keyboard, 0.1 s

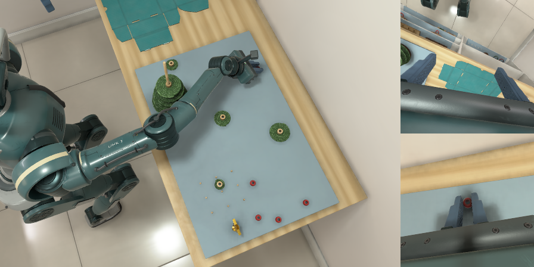R 203 1089 637, 68 64 35, 45 1 -89, 17. L -450 771 689, 0 100 0, -58 0 82, 110. Base. Camera 1116, 0 94 33, 100 0 0

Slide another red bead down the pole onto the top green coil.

R> x17
